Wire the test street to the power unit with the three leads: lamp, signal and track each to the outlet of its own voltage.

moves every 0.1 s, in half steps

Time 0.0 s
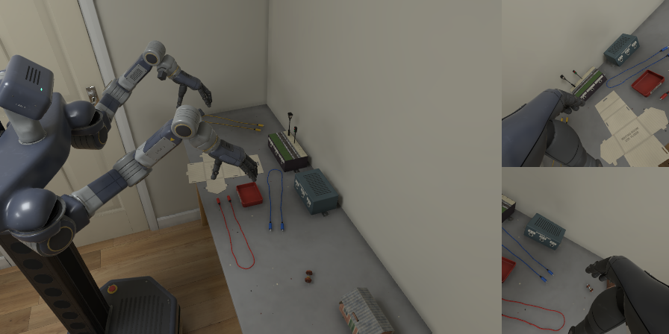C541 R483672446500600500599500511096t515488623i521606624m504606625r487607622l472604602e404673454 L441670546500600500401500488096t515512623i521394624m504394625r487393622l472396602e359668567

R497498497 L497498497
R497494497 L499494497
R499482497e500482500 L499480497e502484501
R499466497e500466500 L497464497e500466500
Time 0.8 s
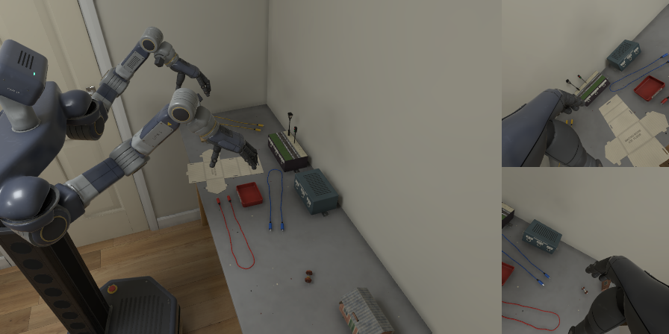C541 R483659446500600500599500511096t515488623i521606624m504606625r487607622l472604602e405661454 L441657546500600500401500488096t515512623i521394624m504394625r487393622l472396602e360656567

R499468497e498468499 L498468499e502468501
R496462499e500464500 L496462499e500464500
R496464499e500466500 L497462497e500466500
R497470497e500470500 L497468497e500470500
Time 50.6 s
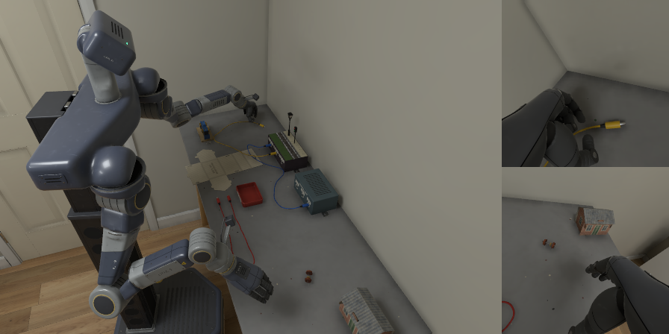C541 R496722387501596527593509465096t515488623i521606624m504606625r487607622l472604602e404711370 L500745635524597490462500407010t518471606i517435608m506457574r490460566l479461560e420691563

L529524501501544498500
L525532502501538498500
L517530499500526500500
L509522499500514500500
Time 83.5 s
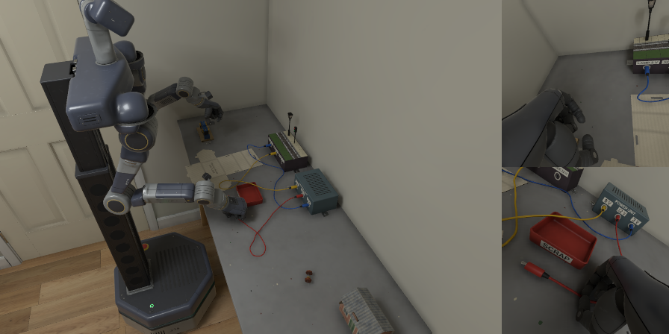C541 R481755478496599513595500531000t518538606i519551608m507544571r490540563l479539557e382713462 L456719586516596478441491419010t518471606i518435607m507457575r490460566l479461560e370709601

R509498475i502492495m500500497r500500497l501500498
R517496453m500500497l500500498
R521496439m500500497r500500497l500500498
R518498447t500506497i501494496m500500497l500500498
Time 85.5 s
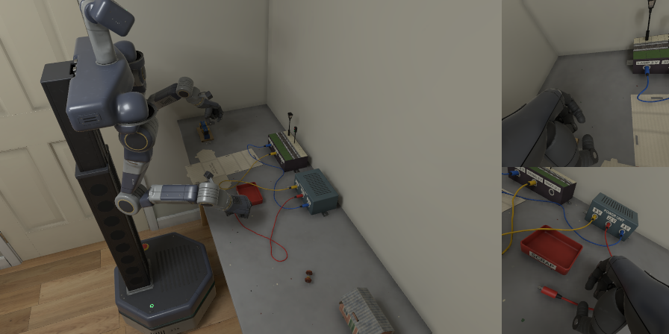C541 R483745474492597523593500536010t518529607i518565608m506544574r490540566l478539559e391716465 L456719586516596478441491419010t518471606i518435607m507457575r490460566l479461560e370709601

R494498508503498502500
hold
hold
hold
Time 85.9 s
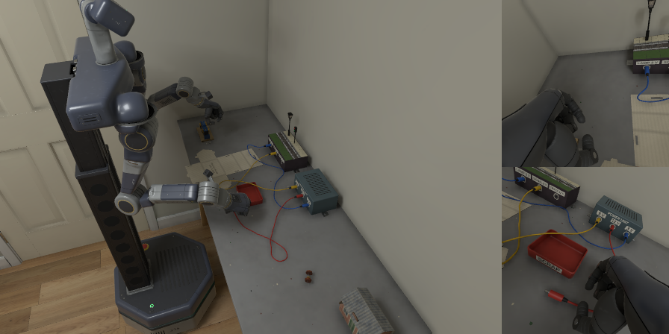C541 R482745476490596524593500536010t518529607i518565608m506544574r490540566l478539559e391716464 L456719586516596478441491419010t518471606i518435607m507457575r490460566l479461560e370709601

R498498499
R494504506
R488516518
R486528522500498500500
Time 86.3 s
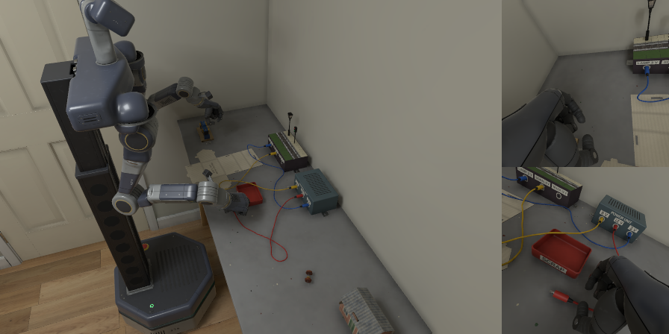C541 R481747478490596524593500537010t518529607i518565608m506544574r490540566l478539559e389716464 L456719586516596478441491419010t518471606i518435607m507457575r490460566l479461560e370709601

R486534517
R489532512500498500500
R496526507
R496520502
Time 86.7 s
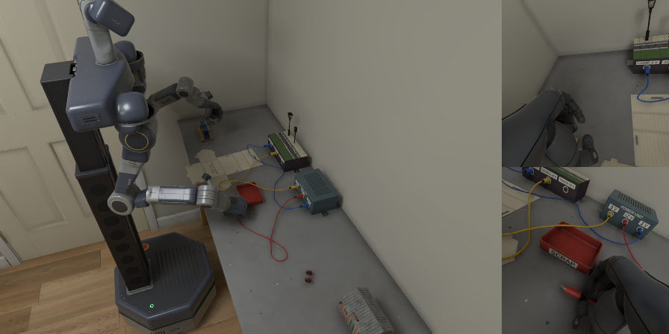C541 R479754481490597524593500538010t518529607i518565608m506544574r490540566l478539559e386714463 L456719586516596478441491419010t518471606i518435607m507457575r490460566l479461560e370709601

R497512501
R498506499
hold
hold
Rt500504500i501496500
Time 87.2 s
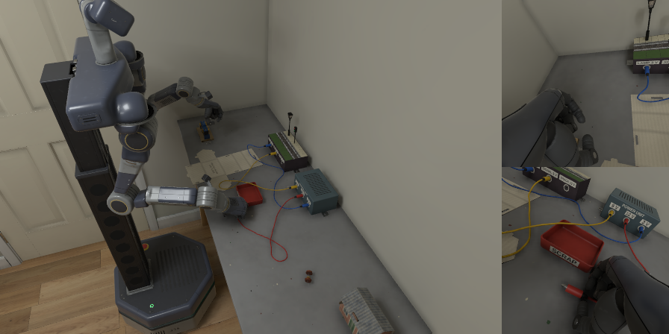C541 R479755481490597524593500538010t518529606i518565608m506544574r490540566l478539559e385714463 L456719587516596478441491419010t518471606i518435607m507457575r490460566l479461560e370709601

Ri501495500
Ri500495500
R498502499t499503500i500495500
Ri500495500
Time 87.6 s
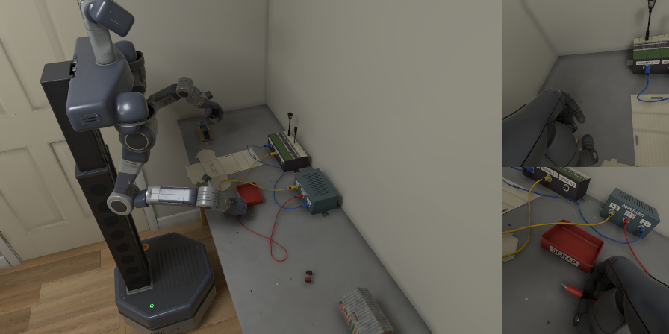C541 R479755481490597524593500538003t518533606i518559608m506544574r490540566l478539559e385714463 L456719586516596478441491419010t518471606i518435607m507457575r490460566l479461560e370709601

Ri501495500
Rt500502500i501495500
Rt500503500i501495500
Ri500498500
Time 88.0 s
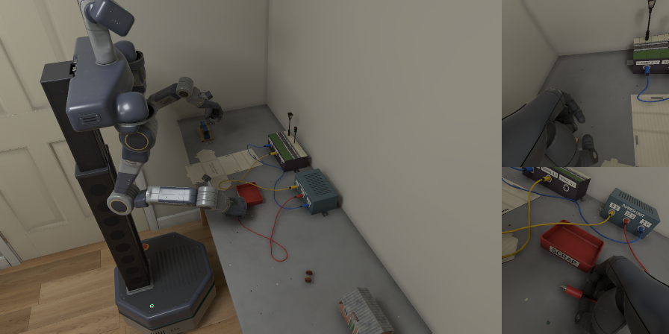C541 R479755481490597524593500538000t518535606i519554608m506544574r490540566l478539559e385714463 L456719586516596478441491419010t518471606i518435607m507457575r490460566l479461560e370709601

Rt500500499i500499499
Rt500504498i500495497m500500498r500500498l501500498
Rt501506497i501493496m500500497r500500497
Rm500500497l501501497
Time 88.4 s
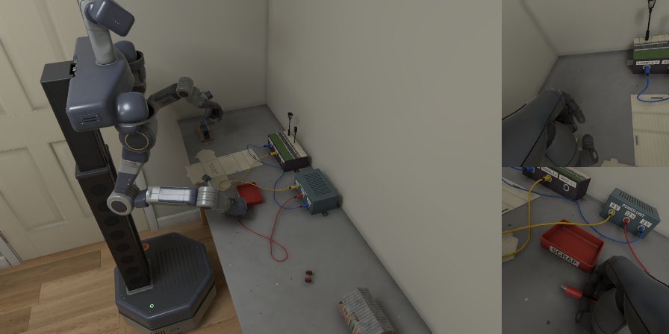C541 R479755481490597524593500538000t518536606i519553607m506544572r490540564l479539558e385714463 L456719587516596478441491419010t518471606i518435607m507457575r490460566l479461560e370709601

Rm500500497r500500497
Rm500500497r500500497l500500498
Rm500500497r500500497l500500498
hold
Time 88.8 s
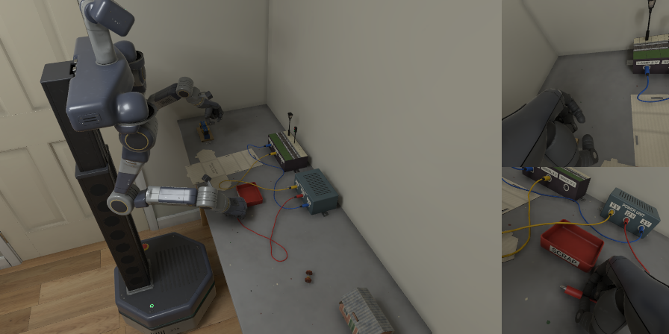C541 R479755481490597524593500538000t518536605i519552607m506544568r490540560l479540555e385714463 L456719587516596478441491419010t518471606i518435607m507457575r490460566l479461560e370709601

Rt500507497i501494497m500500497r500500497l500501498
R498494499t501509496i502492496m500500497l500501498
R498486499i502491495m500500497r500501498l500501498
R498478499t501507497i500493496m500500497r500501498l500501498
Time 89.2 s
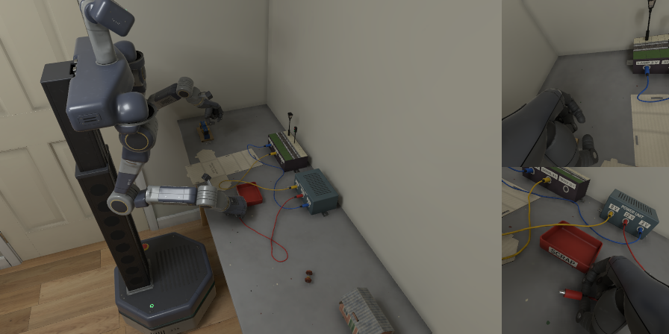C541 R479753481490597524593500538000t517537606i521552607m506544565r491541558l479541552e385714463 L456719586516596478441491419010t518471606i518435607m507457575r490460566l479461560e370709601

R499474502500502500500t501504498i498496498m500501498
R503466509502516501500r499501499
R506460521505534503500m500501499
R510460535504548508500r499502499
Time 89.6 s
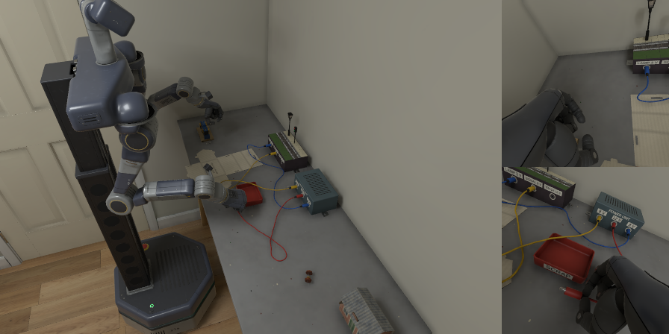C541 R480745484492596527598502521000t517536606i519552608m506545563r490541557l478542551e384714462 L456719586516596478441491419010t518471606i518435607m507457575r490460566l479461560e370709601

R517460550503554509500t501506498i501495497
R524464562503558509500t501507497i501494496
R527470568504558512500t501508497i501493496
R529478572506558513500t502509496i502492496
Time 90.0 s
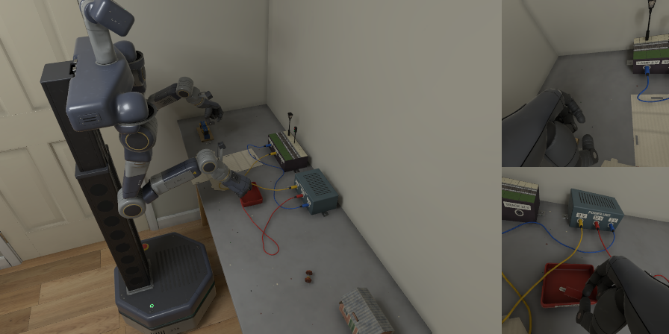C541 R485739497496595532598509484000t517537606i519552608m506545563r490543556l478542551e392716461 L456719587516596478441491419010t518471606i518435607m507457575r490460566l479461560e370709601

R531484573506560513500t502510495i502491495
R533490577506560513500t502511495i502490494
R533496580507558512500t502511494
R534502583507558512500
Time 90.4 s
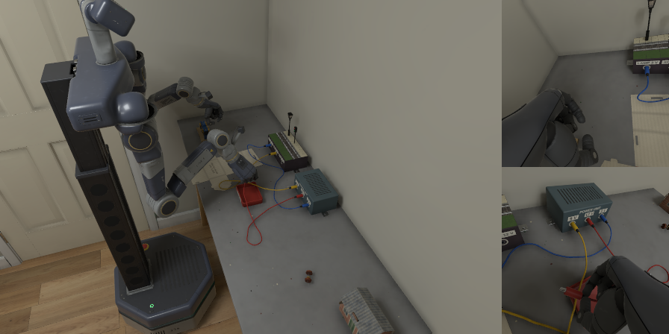C541 R494737516503593536577521440000t516537606i519552608m506545563r490543556l478542551e417719464 L456719586516596478441491419010t518471606i518435607m507457575r490460566l479461560e370709601

R536506584508558513500
R537514582509558511500
R536520579508556510500
R530526568506548506500
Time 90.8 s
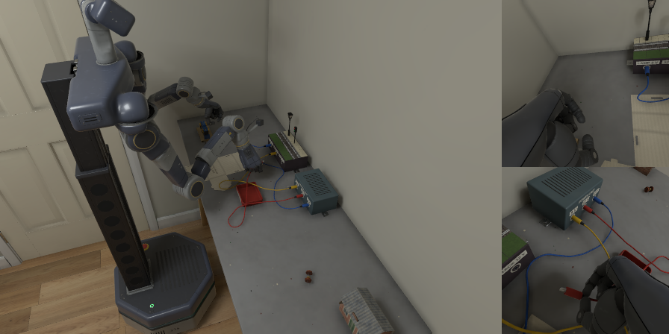C541 R502741535512592538544529415000t516537606i519552608m506545563r490543556l478542551e440714477 L456719587516596478441491419010t518471606i518435607m507457575r490460566l479461560e370709601

R522528550504540505500
R515526532502530504500
R512520518501518503500
R506512506500508500500t502509496i502491495
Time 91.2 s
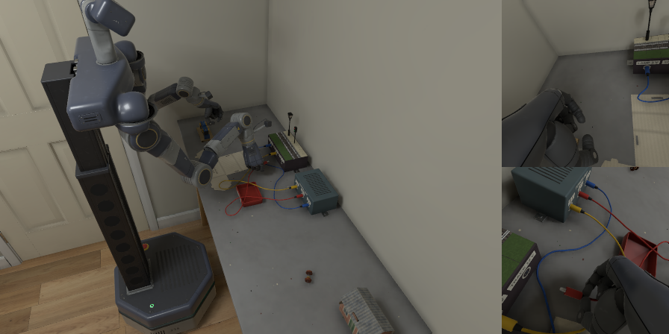C541 R506746542517592535525530408000t516537606i519552608m506545563r490543556l478542551e446708487 L456719587516596478441491419010t518471606i518435607m507457575r490460566l479461560e370709601

R500502500500502500500t502506497i501494496
Rt502505498i501495497
hold
hold
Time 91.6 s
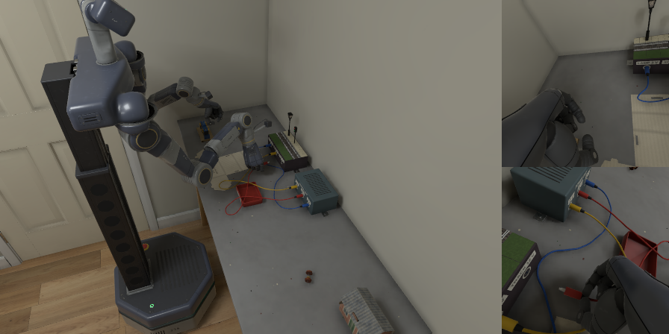C541 R506746542517592535525530408000t517537607i519552608m506545563r490543556l478542551e446708488 L456719587516596478441491419010t518471606i518435607m507457575r490460566l479461560e370709601

hold
hold
R501500496
hold
R499498497
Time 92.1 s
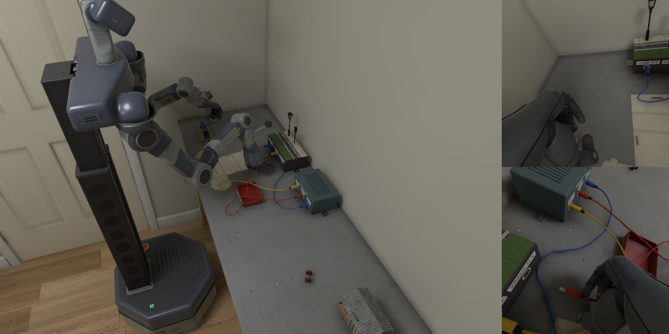C541 R506746541517592535525530408000t517537607i519552608m506545563r490543556l478542551e446708487 L456719587516596478441491419010t518471606i518435607m507457575r490460566l479461560e370709601

hold
hold
R516502506498504506500
R532504509497506512500
R538502511497506515500t501506497i501494497
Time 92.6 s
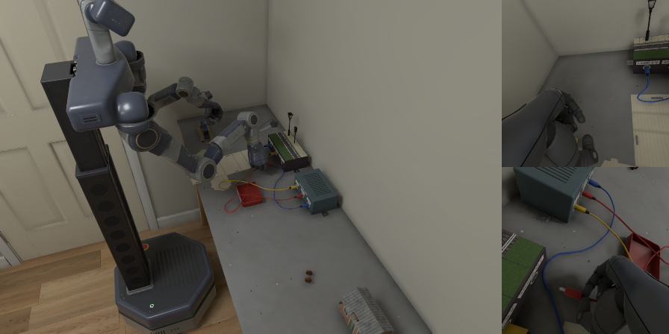C541 R511747543512594533520530407000t517537607i519552608m506545563r490543556l478542551e450705491 L456719587516596478441491419010t518471606i518435607m507457575r490460566l479461560e370709601

R536502512498506513500i501495497
R529500510500504507500
R524498507
R521498504500500500500
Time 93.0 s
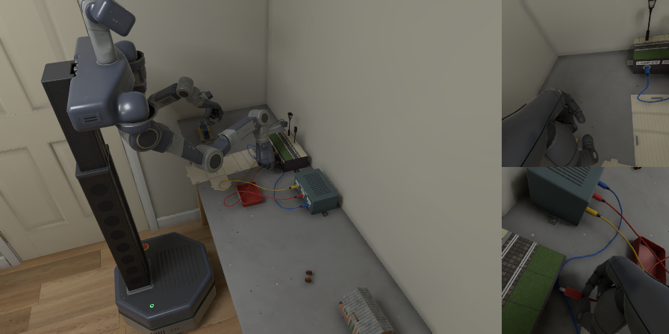C541 R517747545508594532517531406000t517537607i519552608m506545563r490543556l478542551e456698497 L456719587516596478441491419010t518471606i518435607m507457575r490460566l479461560e370709601

R519498503
R517498504
R512500503
R509498501
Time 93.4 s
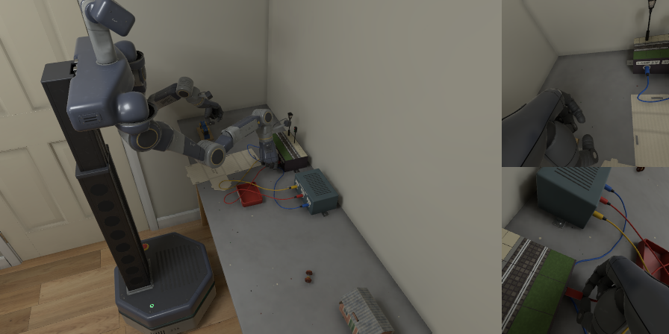C541 R520748546508594532517530406000t516537607i519552608m506545563r490543556l478542551e458694499 L456719587516596478441491419010t518471606i518435607m507457575r490460566l479461560e370709601

Rt502507497i501493496
Rt503508496i502492495
Rt503509496i502491495
Rt503512494i502489493m500500501
